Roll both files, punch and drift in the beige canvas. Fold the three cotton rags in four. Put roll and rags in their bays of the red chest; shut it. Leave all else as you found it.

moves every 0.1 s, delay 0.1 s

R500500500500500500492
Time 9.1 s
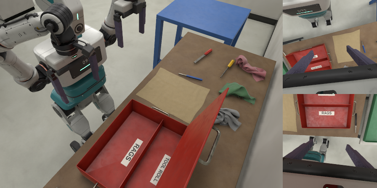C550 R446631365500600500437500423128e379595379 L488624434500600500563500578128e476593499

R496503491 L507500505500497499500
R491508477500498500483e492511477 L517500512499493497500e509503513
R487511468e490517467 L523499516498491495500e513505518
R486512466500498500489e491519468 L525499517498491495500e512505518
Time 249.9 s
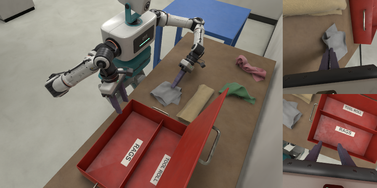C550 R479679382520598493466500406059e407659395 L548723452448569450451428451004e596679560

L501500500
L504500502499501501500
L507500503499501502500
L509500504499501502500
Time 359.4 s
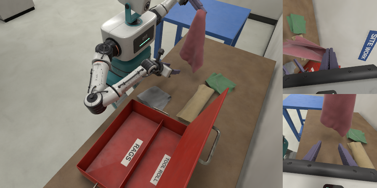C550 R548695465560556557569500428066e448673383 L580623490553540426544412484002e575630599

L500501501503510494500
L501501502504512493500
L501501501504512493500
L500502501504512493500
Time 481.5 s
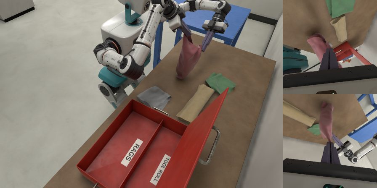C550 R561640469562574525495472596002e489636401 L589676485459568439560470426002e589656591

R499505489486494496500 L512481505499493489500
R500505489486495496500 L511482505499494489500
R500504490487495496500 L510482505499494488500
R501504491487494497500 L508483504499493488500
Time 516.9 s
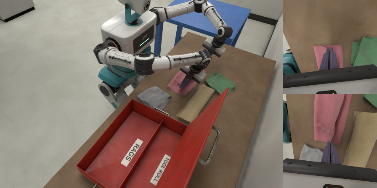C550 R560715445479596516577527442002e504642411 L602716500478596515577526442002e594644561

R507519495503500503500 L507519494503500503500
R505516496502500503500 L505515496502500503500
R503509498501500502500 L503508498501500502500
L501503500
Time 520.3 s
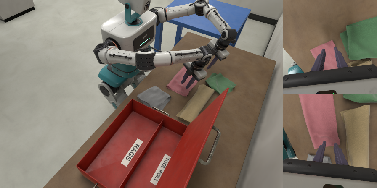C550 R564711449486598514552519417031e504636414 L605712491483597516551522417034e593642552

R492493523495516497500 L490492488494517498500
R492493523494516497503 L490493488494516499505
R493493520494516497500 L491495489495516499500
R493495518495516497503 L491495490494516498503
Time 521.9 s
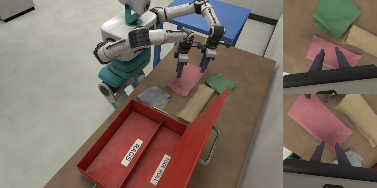C550 R555707465500600500491500400042e497617423 L594707476496600503489503401042e592640549

R488506497501512500500 L484503476500511498500
R488506497501512500500 L484503475500511499500e494499477
R489506496501512500500 L483504475499511499500e493498477
R490506496501512500500 L483505477499511498500e493500479
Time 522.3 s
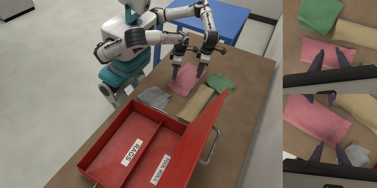C550 R550709464501600502473502404045e493615421 L586708466499600504472503404045e590640538

R492507496501512500500 L483505478499511498500e493501479
R493508495501510500500 L483507479500509499500e492502479
R495508495501507500500 L483509479500507500500
R495509495501506499500e496498498 L482512479500506500500
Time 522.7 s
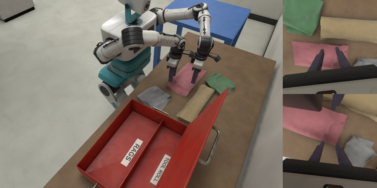C550 R546713462502600503456503410045e490613420 L579711456502600503458503410045e587641528

R495510495501506499500e496498498 L482513480501506500500
R496510495501506500500e498500498 L482514481501506499500
R497510496501506500500 L484514482501506499500
R497509497501506500500 L487512485501506500500
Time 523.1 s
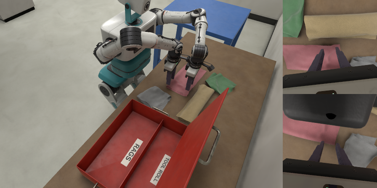C550 R544717460503600504448505415045e489613419 L571716447502600505449505414045e582644517

R498506497501505500500 L489509489500506500500
R499503498501503499500 L494505494
L498502498500501500500
hold
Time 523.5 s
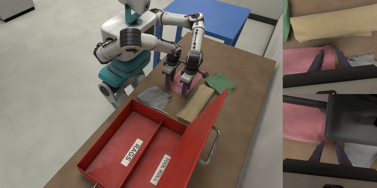C550 R543720459504600506442507419045e488614418 L566720442503600505443506418045e579647512

hold
R500504500 L500504500
R500508499 L501508501
R500511499 L501510501
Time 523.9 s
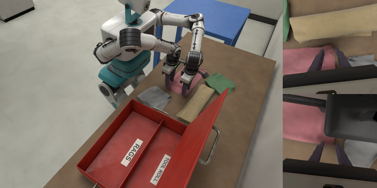C550 R543720459504600506442507419045e488614418 L566721442503600505442506418045e578647511

R501512499 L501510501
R500511499 L500510501
R500508499 L500509500
R500506499 L500506500
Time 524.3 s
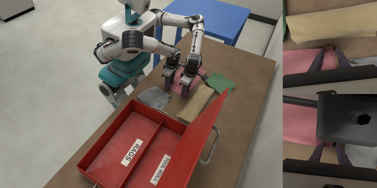C550 R543725458504600506442507419045e491616418 L566725442503600505442506418045e579649511

R500505499 L500504500
R500504500
hold
hold
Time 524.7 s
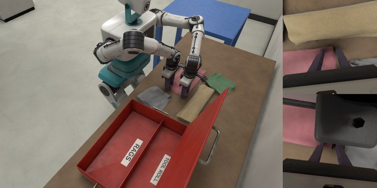C550 R543727458504600506442507419045e491616418 L566727442503600505443506418045e579650511

R500501500500500500494 L501501500500500500494
hold
hold
hold
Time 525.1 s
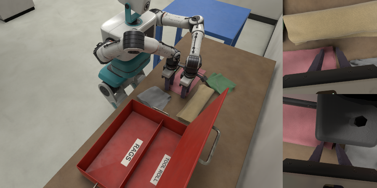C550 R543727458504600505442506419041e492616418 L566727442503600505442506418045e580650511

hold
hold
R500501501501500500493 L500501500500500500492
R501501502 L501501501
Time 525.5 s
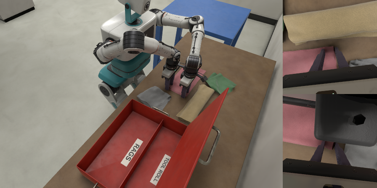C550 R543727458504600505442506419039e492616418 L566727442503600505442506418039e580650511

R502501503500501500492 L502501502500500500493
R503501504 L502501503e501496503
R504501505501500500493 L502501504500500500494
R503501504 L503501504
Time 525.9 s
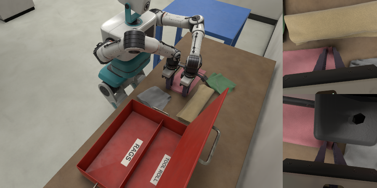C550 R544727458504600505441506419024e492616419 L567727443503600505443506418024e580650512

R502501503500500500494 L503502503500500500494
R502501504 L503502503
R502501504500499500494 L503502504500500500493
R502501503500500500494 L503501504500500500493
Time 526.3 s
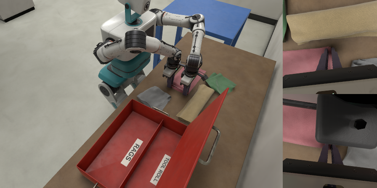C550 R545727460504600505441506419012e494617419 L568727444503600505442506418013e581649514

R502500503 L502501503500500500495
R503500504 L503501504500500500495
R504500505e504499505 L504500505500500500495
R502499503e502499504 L503500504
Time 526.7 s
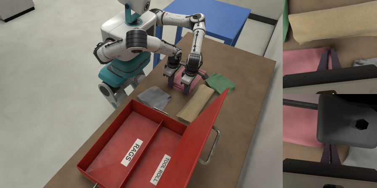C550 R546727461504600505441506419003e495617420 L569727445504600505442506418010e582649515

R501499501e500499501 L501499502
R500499500e499500500 L500499500
R500499500e499500500
Re500500499
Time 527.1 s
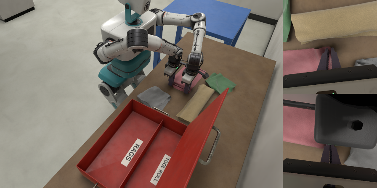C550 R547727463504600505441506419003e495617422 L570727447504600505442506418010e583649516

hold
L500500500
hold
R500499500 L500499500
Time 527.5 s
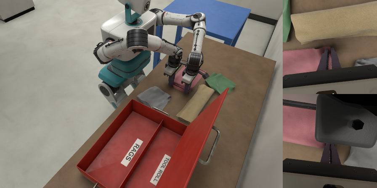C550 R547727463504600505441506419003e495617421 L570727447504600505442506418010e583649516

R499496499 L499496499
R499492499 L499492498
R499490499 L498490498
R499489499 L498489498
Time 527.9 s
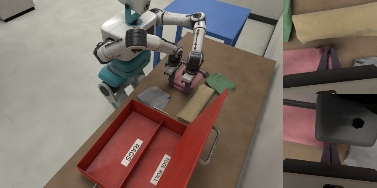C550 R547724462504600505441507419003e494616421 L569724446504600505443506418010e582648516

R499488498 L498488497
R499488498 L498488497
R499490499e495496500 L498490498
R499493499e496496501 L499493499
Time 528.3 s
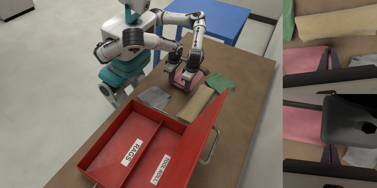C550 R546719462504600505441507419003e491614420 L568719445504600505442506418010e581646515

Re498498501 L500496499
R500499500
hold
hold
R503489503500499501500 L503489504
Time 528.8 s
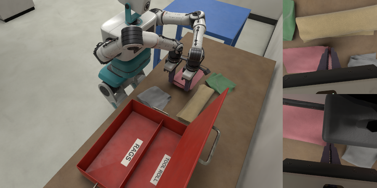C550 R546718461504600505441506419003e490613420 L568718445503600505442506418010e581645515

R506477506500498501500 L506477507500499501500e501486509
R507470509499498500500 L508470510499498501500
R508468510 L508468511
R508467510499499500500e498491511 L509467512500499500500
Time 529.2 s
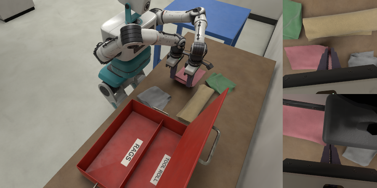C550 R548709464503600505443506418003e489612421 L571709447503600504444505417010e581640519

R508468509499497500500e499491512 L511468513500497500500
R508470508499492499500e500494508 L512470514499492499500
R508472506498487498500e500497506 L513472516498487498500
R508473505498484498500e500498505 L514472518498484498500
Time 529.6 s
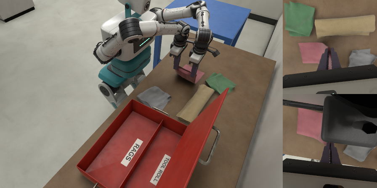C550 R552695468504600503448505415003e488608426 L575695453503600503449504414010e583634526

R508473505498483498500 L514472520498483498500
R509473505497484497500 L514474521498484497500
R509475504497484497500 L514476520498484497500
R508478502498484498500 L513477519499484498500e498487519
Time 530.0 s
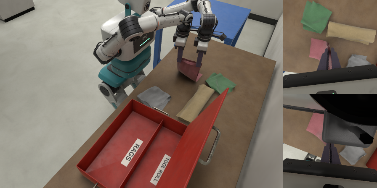C550 R555682470507600501471503404003e489607428 L581683462507600500472502404010e584628536

R508480501498484498500 L512479518498484498500e497487517
R508482501496484498500 L510481516497484498500e498490518
R508483500495484499500 L508483514496484499500
R509483498495483499500 L507483513496483499500
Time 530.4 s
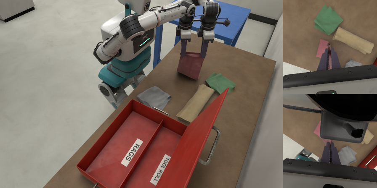C550 R559673471510599499496499400003e490607429 L587673470510599498497498400010e583623544

R509484497495483499500e504499508 L507484513496483499500
R509485496495484499500e504498509 L506485513495484499500
R510485496495484499500 L506485513495484500500
R511486495495483500500 L505486511495484500500
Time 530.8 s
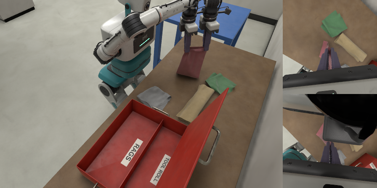C550 R563666470512599494521492403003e492607433 L590666476513599493522491403010e582620552

R511488494495484500500 L504488510495484499500
R511490495495484499500 L504489510495484499500e495494515
R511490495494483498500 L504490510496484500500e495494514
R511492495494484499500 L503492509496483500500
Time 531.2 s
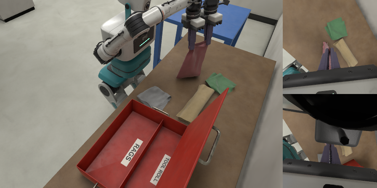C550 R568660467515598490545484412003e495608435 L592661480516598489546483413007e581618559

R511494495495484499500 L503494507495483499500
R512496495495484499500 L503496506495485499500
R513497494495486499500 L501496506495486500500
R512498495494486500500e504501506 L501497505495486500500
